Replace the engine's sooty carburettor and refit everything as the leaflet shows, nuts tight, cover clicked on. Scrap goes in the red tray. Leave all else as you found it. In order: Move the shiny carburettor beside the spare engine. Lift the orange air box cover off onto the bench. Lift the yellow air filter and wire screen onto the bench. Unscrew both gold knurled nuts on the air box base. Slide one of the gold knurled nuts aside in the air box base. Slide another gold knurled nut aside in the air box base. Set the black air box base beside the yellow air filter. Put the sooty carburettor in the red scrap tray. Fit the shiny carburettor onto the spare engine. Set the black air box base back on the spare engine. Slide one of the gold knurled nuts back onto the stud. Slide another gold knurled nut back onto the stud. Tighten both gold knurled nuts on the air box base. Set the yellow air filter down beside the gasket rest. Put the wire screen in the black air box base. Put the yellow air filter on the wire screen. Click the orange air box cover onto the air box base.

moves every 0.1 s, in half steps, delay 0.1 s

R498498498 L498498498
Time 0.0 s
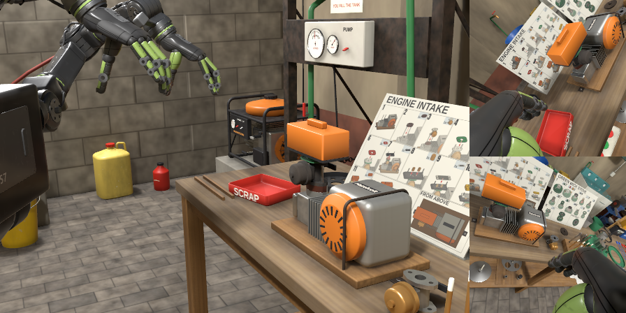C515 R453528483500600500599500488096t515488623i521606624m504606625r487607622l472604602e411491411 L470541569500600500401500512096t515512623i521394624m504394625r487393622l472396602e392514622

R498494498 L498492498
R498480498e500482502 L498478498e500482500
R498462498e500464500 L498462498e500464500
R498450498e500454502 L498450498e500454500
R498450498e500456502 L498450498e500454498
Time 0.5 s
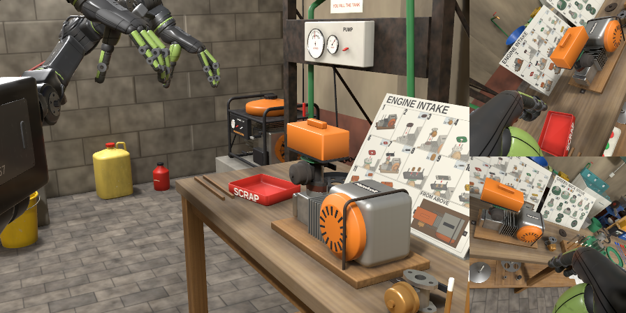C515 R453523483500600500599500488096t515488623i521606624m504606625r487607622l472604602e410487411 L470536569500600500401500512096t515512623i521394624m504394625r487393622l472396602e392509622

R498454498e500458502 L500452498e500458500
R498464498e500460500 L498464498e502464502
R498480498e502472498 L498480498e502478504
L498494498
hold
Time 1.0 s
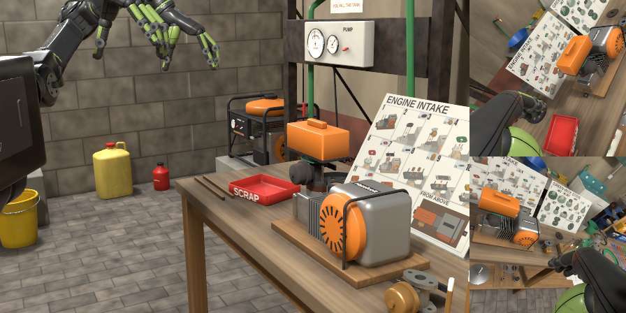C515 R453514483500600500599500488096t515488623i521606624m504606625r487607622l472604602e411476411 L470527569500600500401500512096t515512623i521394624m504394625r487393622l472396602e392499622

hold
hold
hold
B504498500
B512493501
B523487501
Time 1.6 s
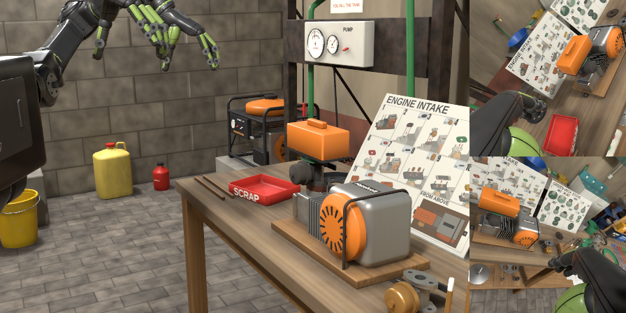C515 R453514483500600500599500488096t515488623i521606624m504606625r487607622l472604602e411476410 L470527569500600500401500512096t515512623i521394624m504394625r487393622l472396602e393499622

B533482502
B542477502
B548473502
B552471503
B554471503
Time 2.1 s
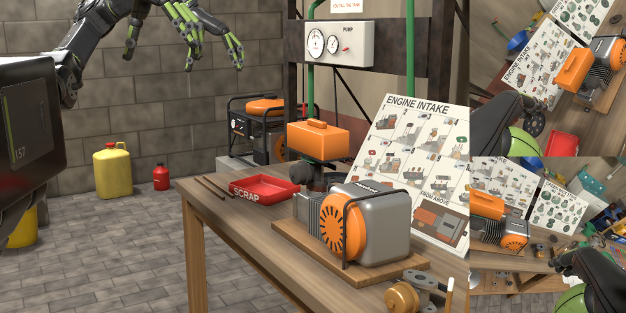C515 R471514470500600500599500489096t515488623i521606624m504606625r487607622l472604602e429477397 L488527556500600500401500512096t515512623i521394624m504394625r487393622l472396602e410498609

B554471503
R496498502 B552471503
B547474503
B540478502
B532482501
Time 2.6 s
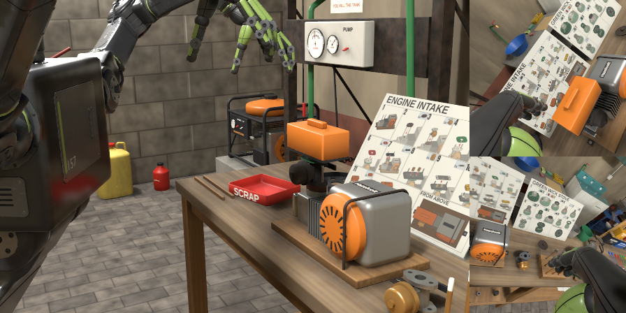C515 R499514452499600500599501490096t515488623i521606624m504606625r487607622l472604602e457476380 L515527539499600500401499510096t515512623i521394624m504394625r487393622l472396602e434499591

B521488501
B510494501
hold
hold
hold
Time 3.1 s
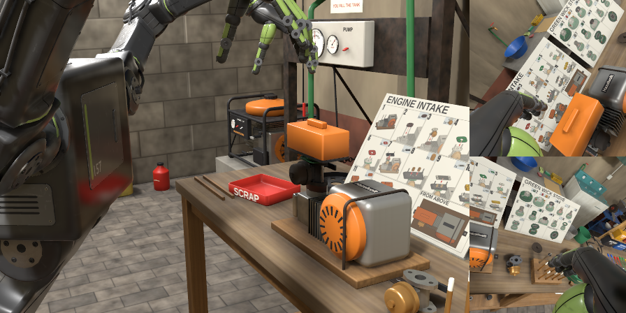C515 R507514445499600500600501490096t515488623i521606624m504606625r487607622l472604602e466476373 L523527532500600500401500510096t515512623i521394624m504394625r487393622l472396602e443500584

hold
hold
hold
hold
hold
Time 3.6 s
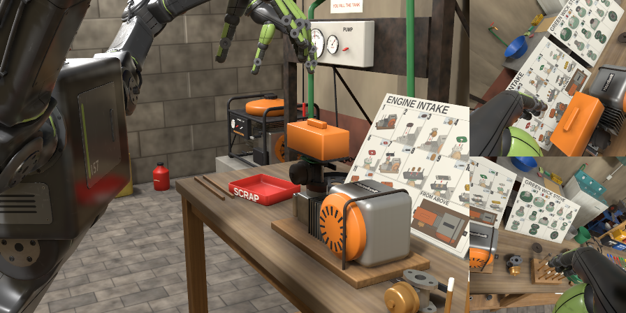C515 R508514446499600500600501490096t515488623i521606624m504606625r487607622l472604602e467476373 L523527532499600500401499510096t515512623i521394624m504394625r487393622l472396602e443499584

hold
hold
Li501500500r500511501l500502501
Li502500500m501500500r500542494l502524507
Li502500500m502500500r502563467l506554496
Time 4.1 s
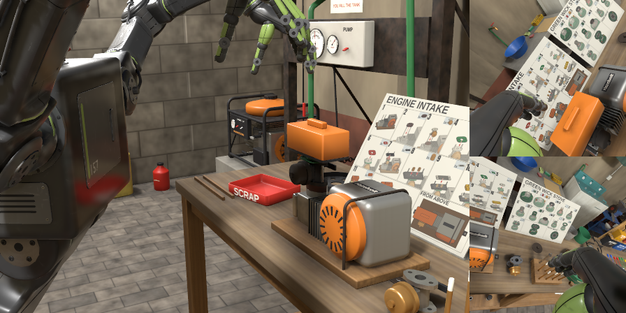C515 R507514446500600500600500490096t515488623i521606624m504606625r487607622l472604602e467476373 L523527533500600500401500510096t515512623i521394624m504394625r487396622l472396603e443499584

Lr503551448l507561468
Ll505539455
R498498498 Ll501511465
Ll500499484
Lr500499495l500499494
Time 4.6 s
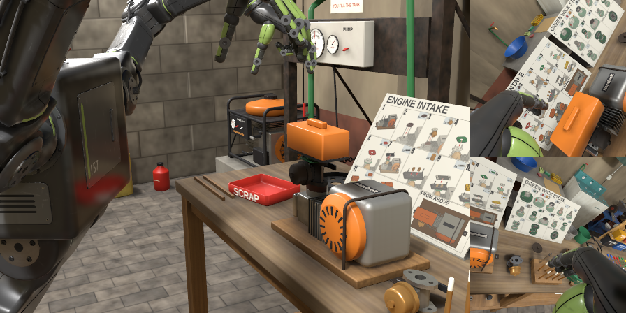C515 R508514446500600500600500490096t515488623i521606624m504606625r487607622l472604602e467476373 L523527533500600500400500510096t515512623i523394624m506394625r490460571l479462566e443499584

Ll501500497
Ri501500500r500489501l500498501
Ri502500500m501500500r500458494l502476507 Lr500500499
Ri502500500m502500500r502437467l506446496
Rm502500500r503449447l507439468
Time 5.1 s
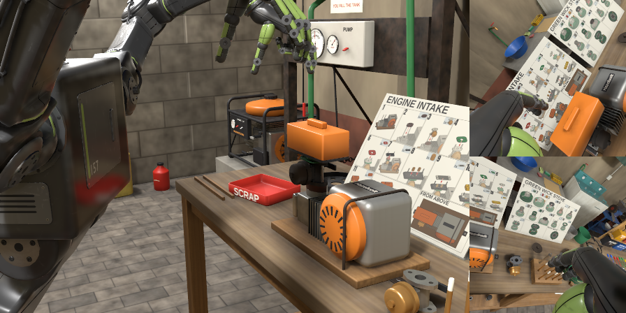C515 R508514446499600500600500490096t515488623i522605624m504606625r487590622l472598605e467476373 L523527533500600500401500510096t515512623i523394624m506394625r490460566l479461560e443499584

Rr502477457l505461455
Rl501489465
Rr500500496l500501484
Rr500500498l500501494
R495500484r500500495l501500497
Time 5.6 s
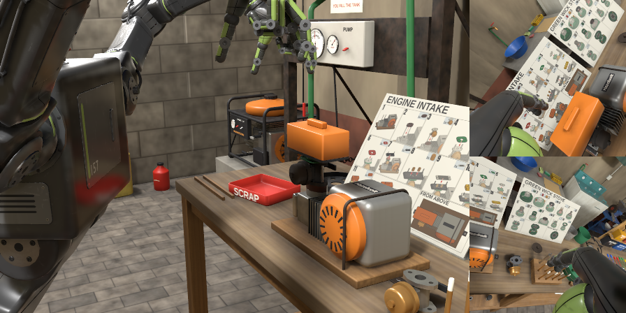C515 R508514446500600500600500490096t515488623i523606624m506606625r490540571l478539563e467476373 L523527533500600500401500510096t515512623i523394624m506394625r490460566l479461560e443499584

R492502461r500500498
R488502435r500500498
R485504417r500500499
R484504405
R484506401e456540425
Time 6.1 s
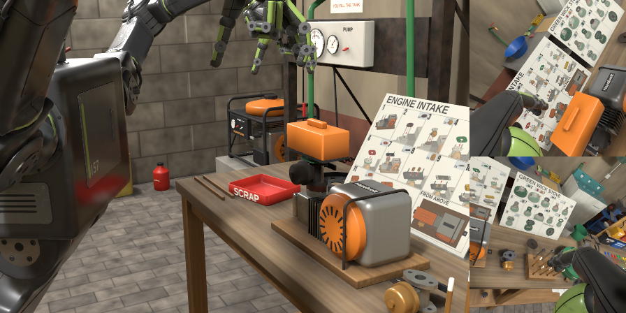C515 R506515433500600500600500490096t515488623i523606624m506606625r490540567l479539560e463481362 L523527533500600500401500510096t515512623i523394624m506394625r490460566l479461560e443499584

R484506401e450542427
R484504403e450548433
R484504401e450554437
R484506401e449558443 L498498498
R484506401e447558449
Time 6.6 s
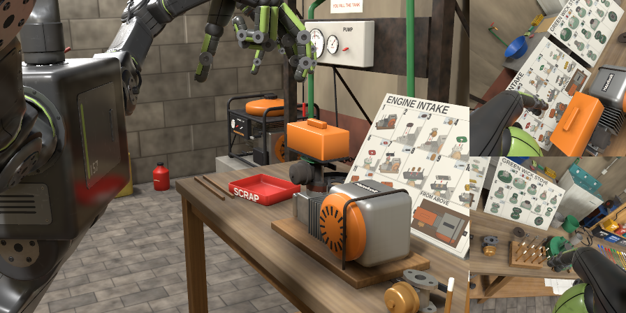C515 R502517407500600500600500490096t515488623i523606624m506606625r490540567l479539560e449494342 L523527533500600500401500510096t515512623i523394624m506394625r490460566l479461560e443499584

R484506401e446560457
R485506407e450556465
R487504413
R488502429
R491502447
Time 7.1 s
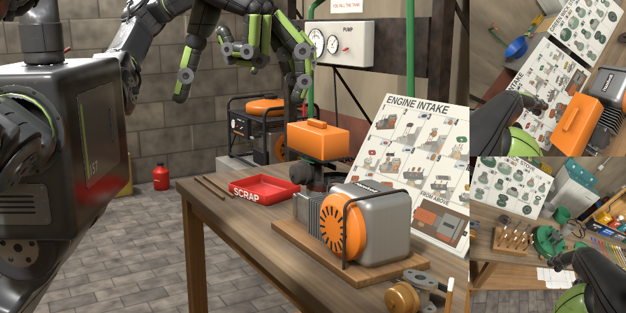C515 R499518380500600500600500490096t515488623i523606624m506606625r490540567l479539560e435510330 L523527532500600500401500510096t515512623i523394624m506394625r490460566l479461560e443499584

R496502470
R499500490
hold
hold
R498498500
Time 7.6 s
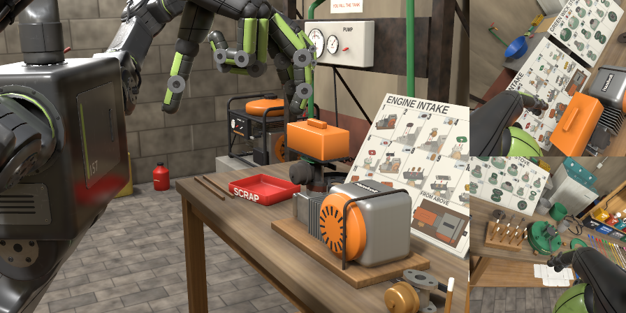C515 R498519373500600500600500490096t515488623i523606624m506606625r490540567l479539560e432515328 L523527532500600500401500510096t515512623i523394624m506394625r490460566l479461560e443499584

hold
hold
L500498504498498500500
L500496508496496498500
L501492514494496498500
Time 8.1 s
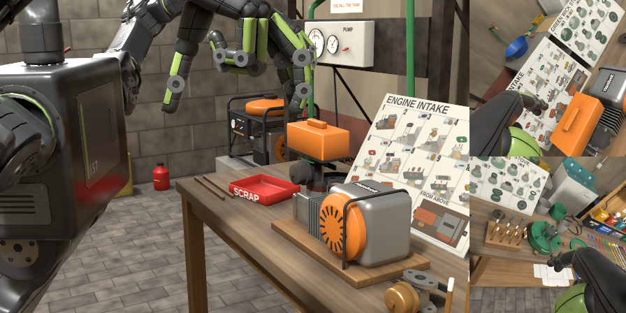C515 R497519373500600500600500490096t515488623i523606624m506606625r490540567l479539560e432515328 L523527533500600499400500509096t515512623i523394624m506394625r490460566l479461560e443499584

L501492518492494498500e492514508
L503490522488492495500e489520509
L505488524486490495500e489528513
L504490528482490495500e491532514
L506490530480488495500e489538515
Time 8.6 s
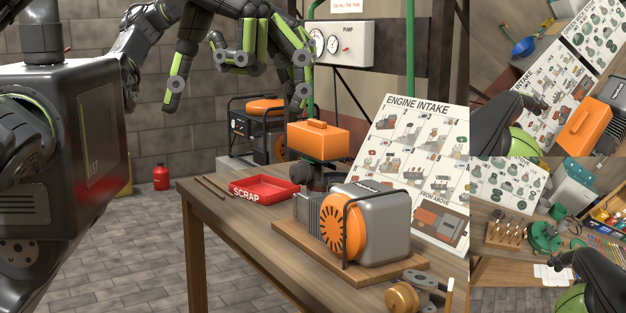C515 R497519373500600500600500490096t515488623i523606624m506606625r490540567l479539560e432515328 L524524538504599489400504502096t515512623i523394624m506394625r490460566l479461560e441505587

L508490531478488495500e493540514
L508494531478488495500e497548514
L510494529476490495500e501554514
L515496523474490494500e511554511
L519496517472492494500e516556509
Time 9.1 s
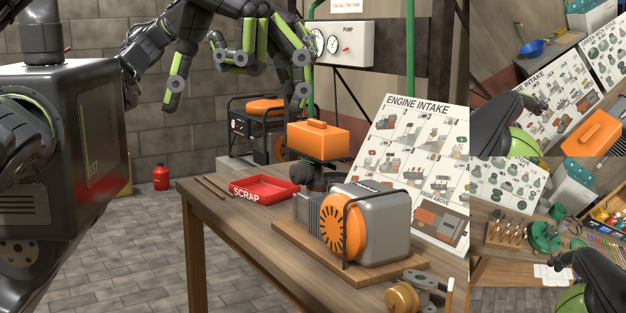C515 R497519373500600500600500490096t515488623i523606624m506606625r490540567l479539560e432515328 L527522546512594467401509489096t515512623i523394624m506394625r490460566l479461560e440518591

L523496511472494496500e524556505
L528496504470496496500e534556500
L530498494472500496500e540554496
Re498496500 L533492482472502496500e549548491
L538486470474504498500e561542488
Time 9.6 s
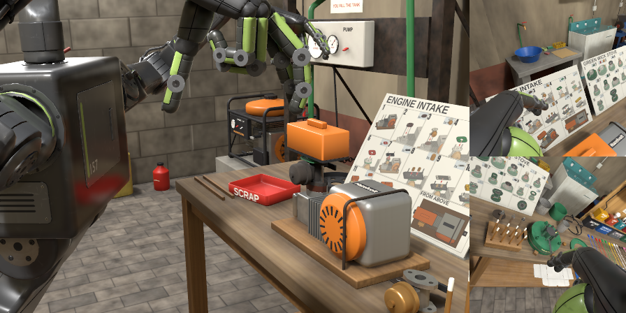C515 R497519373500600500600500490096t515488623i523606624m506606625r490540567l479539560e432515328 L535521546517581444402509484096t515512623i523394624m506394625r490460566l479461560e448533592

L541484454476508499500e565534482
L539476444480510497500e570524476
L540468434482510499500e574512470
L543476414486514505500e584498461
L547502387491516520500e595492447
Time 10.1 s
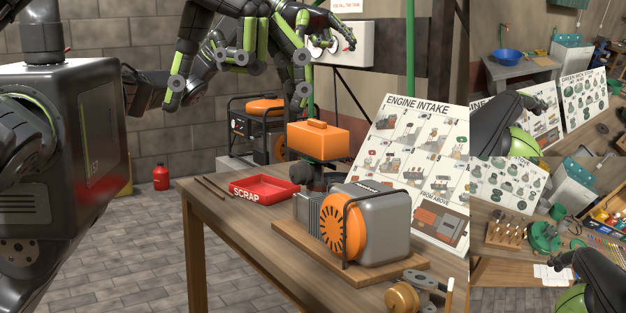C515 R498519373500600500600500490096t515488623i523606624m506606625r490540567l479539560e432515328 L546515532511567427401506491096t515512623i523394624m506394625r490460566l479461560e467541586

L544530364496516530500e598490436
L535540352504516534500e594476427
L521538351514514533500e587464421
Re498498500 L508532356522510527500e577454414
L498526364529506522500e565442412
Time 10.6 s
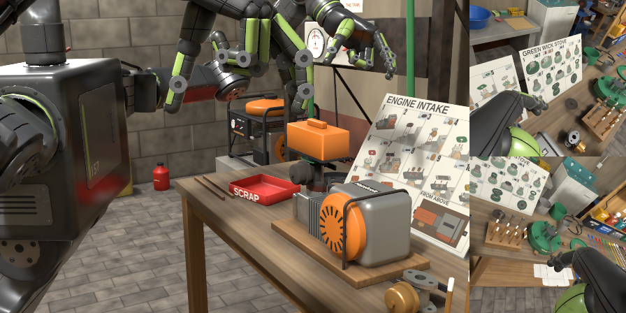C515 R498519373500600500600500490096t515488623i523606624m506606625r490540567l479539560e432515328 L555524494480569430403477505096t515512623i523394624m506394625r490460566l479461560e493536568

L491526377535504518500e553436409
L488522391537500512500e541432408
L487520407540494506500e529432410
L486516423540492500500e519432411
L488512437540490496500e509434412
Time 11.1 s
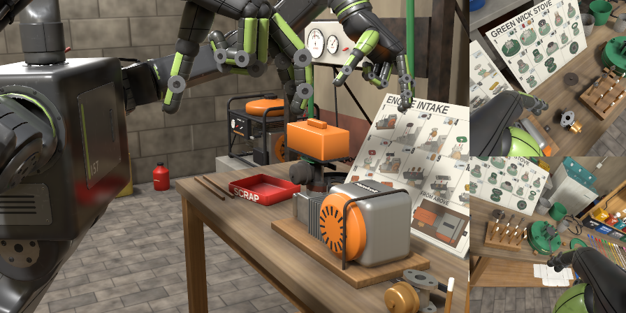C515 R498519372500600500600500490096t515488623i523606624m506606625r490540567l479539560e431514328 L553531464469585457407463494096t515512623i523394624m506394625r490460566l479461560e506518543

L491506451539486492500e499436420
L494500464537484488500e492442423
L496496474533484484500e488446429
L497492482531484484500e482450437
L499486488527484484500e479456441
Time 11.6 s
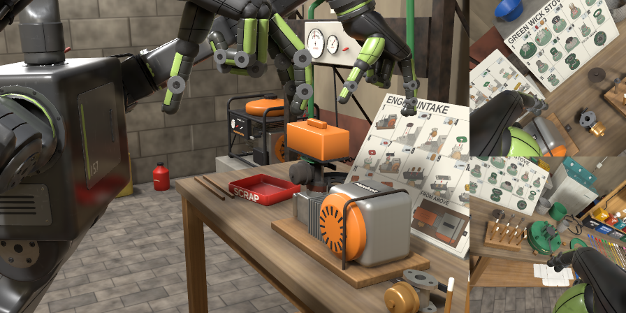C515 R498519372500600500600500490096t515488623i523606624m506606625r490540567l479539560e431514328 L552533453482597486407478470096t515512623i523394624m506394625r490460566l479461560e506501521

L500484492523486481500e481464447
L500482496521488483500e481470455
L500482498517490485500e482476461
L500484500513490487500e486482469
L498488502511492491500e487486475
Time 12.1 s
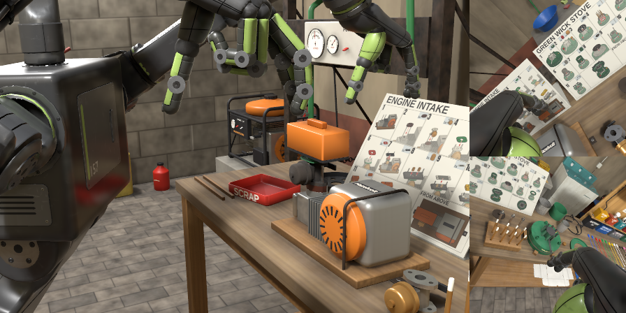C515 R498519372500600500600500490096t515488623i523606624m506606625r490540567l479539560e432514328 L554530451497600505410499456096t515512623i523394624m506394625r490460566l479461560e501491508

L498490502506496494500
L498494502502498496500
hold
L498498504
hold
hold
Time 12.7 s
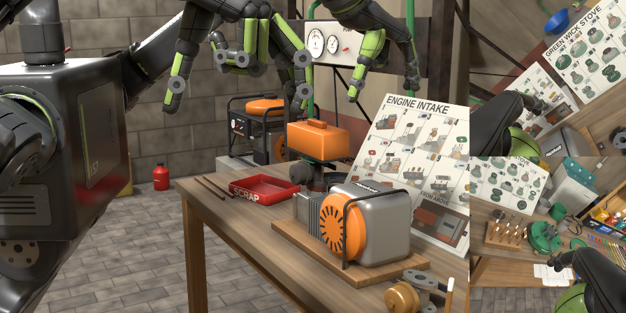C515 R498519372500600500600500490096t515488623i523606624m506606625r490540567l479539560e432514328 L554528451501600509412505453096t515512623i523394624m506394625r490460566l479461560e499489505

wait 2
L496498504
L496496504
L496496504
hold
L498498504
L498500504
L500518502
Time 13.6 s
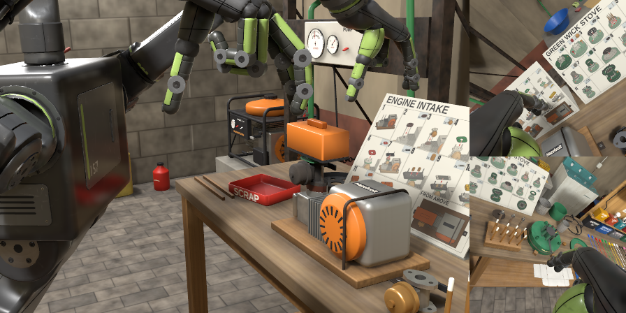C515 R498519372500600500600500490096t515488623i523606624m506606625r490540567l479539560e432514328 L553528452501600509412505453096t515512623i523394624m506394625r490460566l479461560e499489505

L504542498
L510566493
L517584487
L521592481e521544475
L523594481e518544471
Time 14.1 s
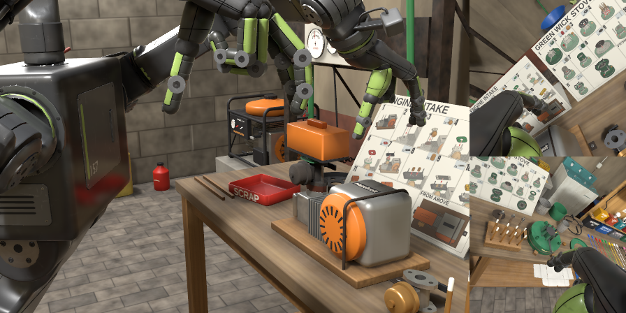C515 R498519372500600500600500490096t515488623i523606624m506606625r490540567l479539560e432514328 L557544449500600509412505453096t515512623i523394624m506394625r490460566l479461560e503496504

L525594479e522558471
L525594479500502498500e528580474
L525594479e527598476
L523594479e519602475
L521590483e511600475
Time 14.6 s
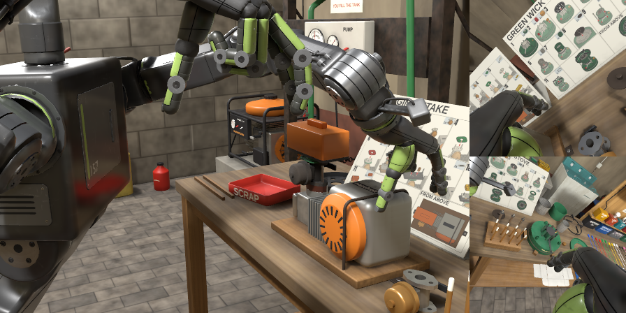C515 R498519372500600500600500490096t515488623i523606624m506606625r490540567l479539560e432514328 L565571443500600510412505454096t515512623i523394624m506394625r490460566l479461560e509515497

L517586485e503594476
L511570491e499576482
Re500502498 L504550494e497550486
L502526500
hold
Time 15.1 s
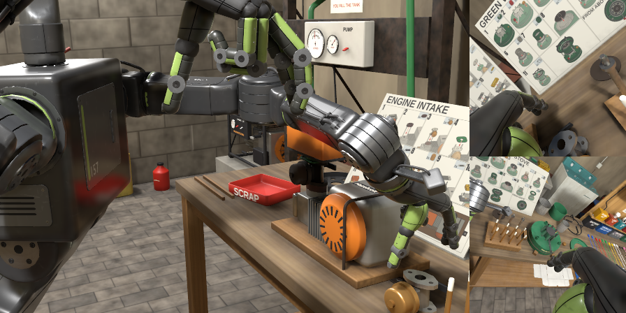C515 R498519372500600500600500490096t515488623i523606624m506606625r490540567l479539560e432515328 L569591439501600510412505453096t515512623i523394624m506394625r490460566l479461560e511536492

hold
hold
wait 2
L498516504
L496534504500502500500
L496546504e496542500
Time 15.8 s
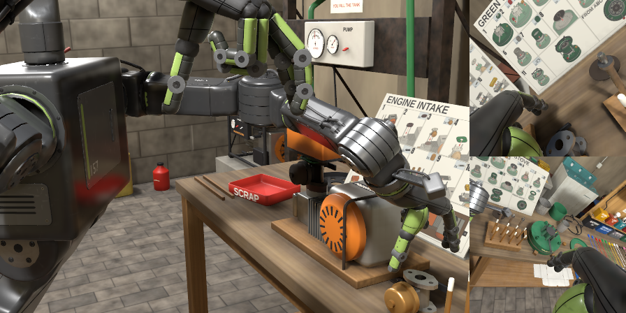C515 R498519372500600500600500490096t515488623i523606624m506606625r490540567l479539560e432514328 L569593440501600510412505453096t515512623i523394624m506394625r490460566l479461560e510538491

L498550504498502500500
L498544504
L498532504
L498526502500500500500
L498520502
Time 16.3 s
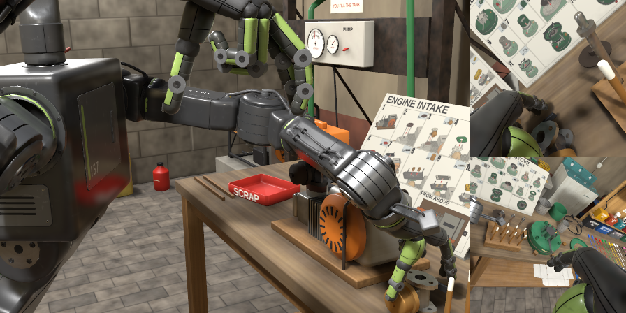C515 R498519372500600500600500490096t515488623i523606624m506606625r490540567l479539560e432515328 L569605440501600509411505455096t515512623i523394624m506394625r490460566l479461560e510547492

hold
L498500502
hold
hold
L500498502
L502498500
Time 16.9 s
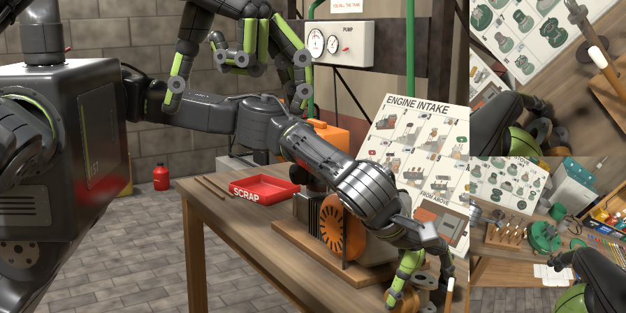C515 R498519372500600500600500490096t515488623i523606624m506606625r490540567l479539560e432515328 L569608440501600509411505455096t515512623i523394624m506394625r490460566l479461560e509548491

hold
hold
hold
Lt500495501i500508501m500505500
hold
Li501507501m500505500
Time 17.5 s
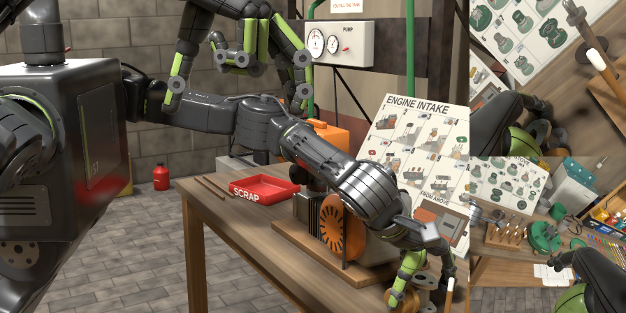C515 R498519372500600500600500490096t515488623i523606624m506606625r490540567l479539560e432515328 L569608440501600509411505455096t515509624i523399625m506396625r490460566l479461560e509548490

Lt500493500i501499500m500505500
Lm500505500
Lt500496500m500505500
Li499501500m500501500
Lt500482502i499509502m500508501r500500498l500500498
Lt501466500i499517502m500515500r500500497l500500497
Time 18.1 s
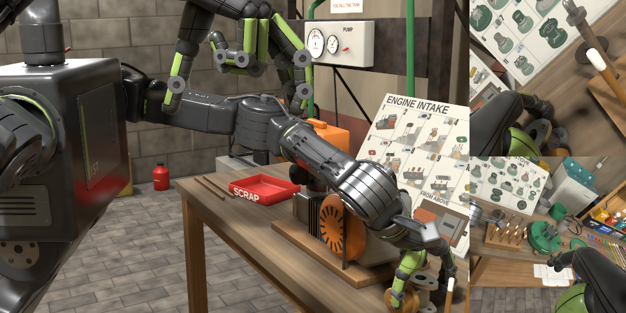C515 R498519372500600500600500490096t515488623i523606624m506606625r490540567l479539560e432515328 L569608440501600509411505455088t515504624i524400625m506402625r490460566l479461560e509548490

Lt502455496i499522502m500522498
L498490504r500500497l501500497
L498478504t502456495r500500497
L500462502i499521501r500500497l501499497
L498446502r500500497
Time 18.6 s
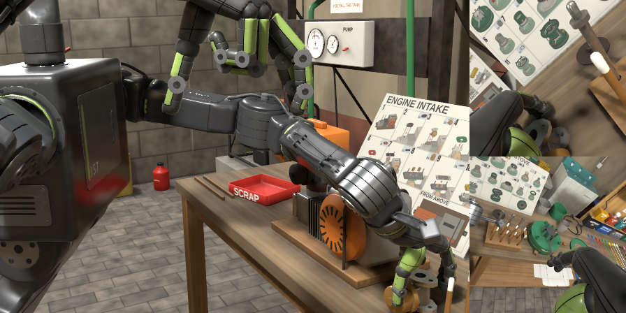C515 R498519372500600500600500490096t515488623i523606624m506606625r490540567l479539560e432515328 L569606440501600509411505454083t516501625i524403626m506403625r490460562l479461556e509548491

L498428506500502500500
L502412508500504500500r500499497l500500498
L505402514500506500500e507446518
Re496498500 L505398518500510500500e507440522
L509396525500514500500t501457495r499499498l500499499e506444530
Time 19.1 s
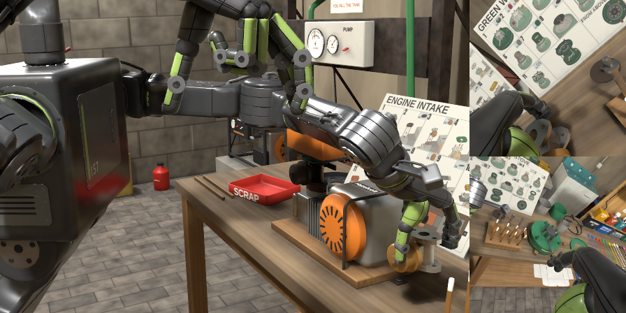C515 R498519372500600500600500490096t515488623i523606624m506606625r490540567l479539560e432514328 L570586441501600509410505457083t516501625i524403626m506403625r491459558l479460553e511537495

L510400531502516502500e502452534
L514398537500520500500e502446542
L518406543500524500500
L521408551500528500500r500498499l500499499
L523414557502532500500
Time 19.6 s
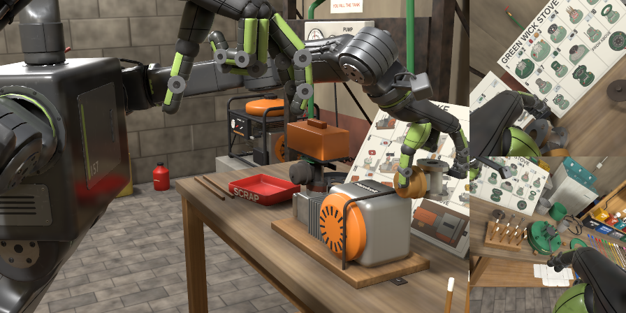C515 R498519372500600500600500490096t515488623i523606624m506606625r490540567l479539560e431514328 L574559449503600509404505474083t515501625i524403626m506403625r490458556l479459552e512523507

L524420562502536500500
L528424568500540502500
L530434572500542502500
L532444574500542500500
L528458566500538500500
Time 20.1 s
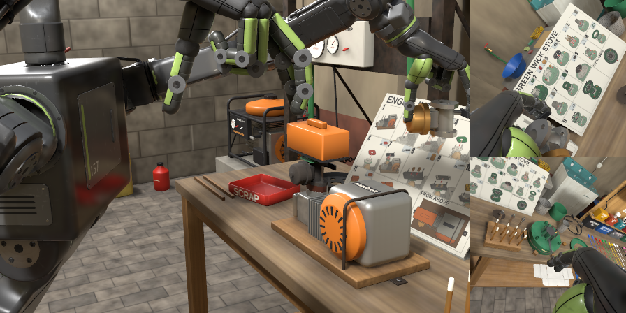C515 R498519372500600500600500490096t515488623i523606624m506606625r490540567l479539560e431514328 L582539466505600507401504509083t515501625i524403626m506403625r490457556l478458551e511516524

L521472553500530500500
L512484533500520498500
L503494514
hold
hold
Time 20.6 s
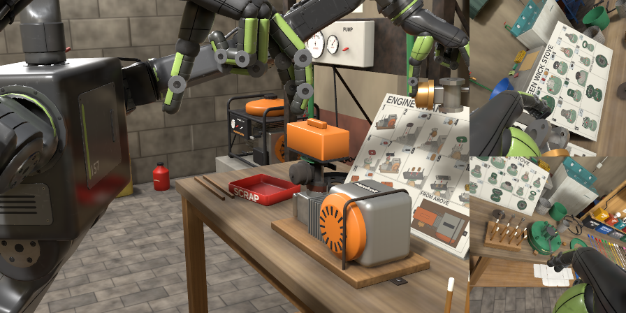C515 R498519372500600500600500490096t515488623i523606624m506606625r490540567l479539560e431514328 L587532478507600505406505533083t515501625i524403626m506403625r490457556l478458551e509516531

L498496502
hold
hold
Lt503457495m499522498 B500501503
B498503514
B496505529
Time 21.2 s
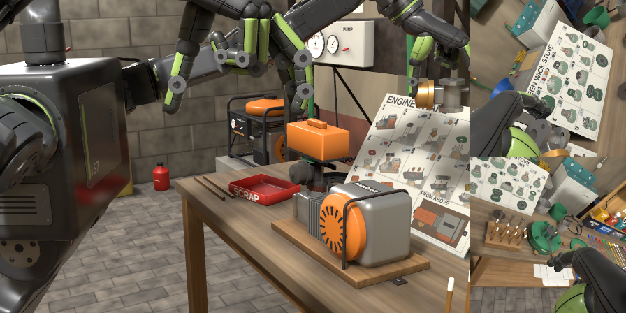C515 R498519373500600500600500491096t515488623i523606624m506606625r490540567l479539560e432514328 L587532478508600506406505532083t515501625i524403626m506403625r490457556l478458551e509516531

L496496508500500500500 B495507544
B494509555
B492511564
B491512569
B491512570
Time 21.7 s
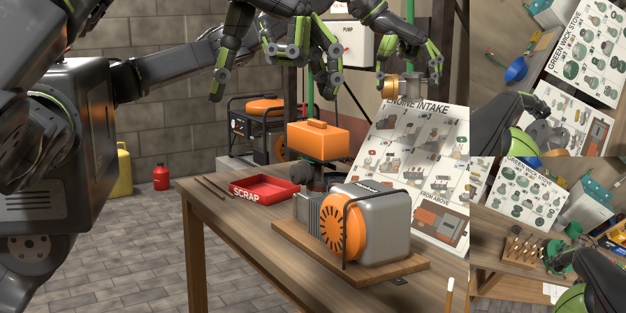C515 R509519392500600500600500508096t515488623i523606624m506606625r490540567l479539560e452514337 L579533512506600507401505515083t516501625i524403626m506403625r490457556l478458551e493516551

B492512568
B492511563
B493509554
R498498500 B495507542
B497505528
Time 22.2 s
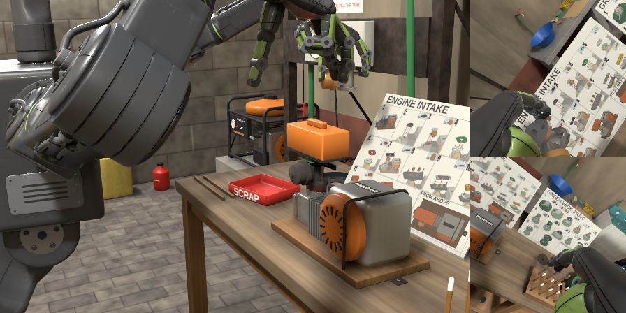C515 R519519423500600500595500532096t515488623i523606624m506606625r490540567l479539560e476514355 L556532556504600508401505491083t516501625i524403626m506403625r490457556l478458551e464516572

B499503513
hold
hold
hold
hold
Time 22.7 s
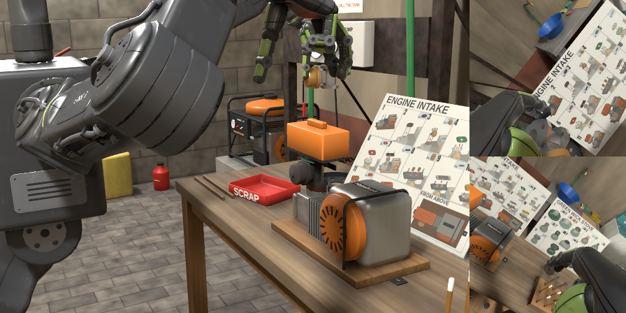C515 R520519430500600500593500537096t515488623i523606624m506606625r490540567l479539560e481514360 L551533564504600508401505486083t516501625i524403626m506403625r490457556l478458551e458516576

hold
hold
hold
hold
hold
